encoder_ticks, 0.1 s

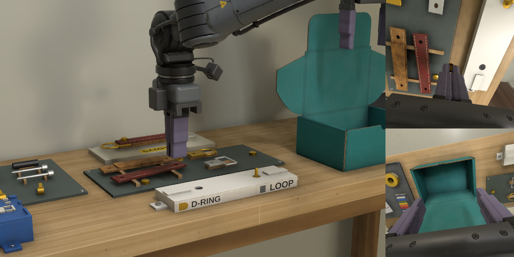R joints -5 7 -52 110 2 -102 50, 253 20 237, 0 0 -100, 0 100 0, 94. L joints -11 3 28 81 -26 -72 86, 305 418 63, 0 0 -100, -100 2 0, 5. Torso joints 756. Base. Camera -569 900 358, 83 -49 -25, -51 -86 0
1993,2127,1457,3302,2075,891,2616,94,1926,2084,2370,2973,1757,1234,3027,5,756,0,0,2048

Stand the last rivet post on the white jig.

1992,2128,1457,3302,2075,891,2616,94,1872,2039,2431,3063,1712,1207,3012,0,756,0,0,2048
